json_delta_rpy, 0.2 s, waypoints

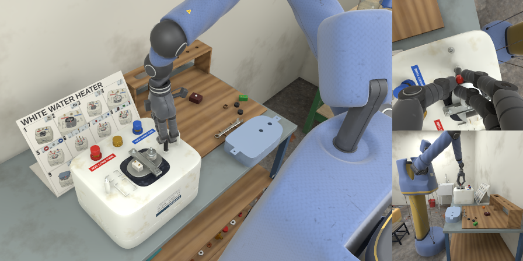R 558 6 278, -4 -3 -100, -96 28 3, 0, tips 0 -12 176, 15 15 179, -15 4 176. Base. Camera -84 528 1113, 50 -52 -70, -67 -74 7

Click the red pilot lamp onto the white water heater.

{"arm": {"position": {"x": -1.0, "y": -0.5, "z": -5.1}, "thumb": {"thumb_x": 0.0, "thumb_y": 7.1, "thumb_z": -3.0}, "index": {"index_x": 0.0, "index_y": -12.9, "index_z": -5.0}, "middle": {"middle_x": 0.0, "middle_y": 0.3, "middle_z": -0.4}}}
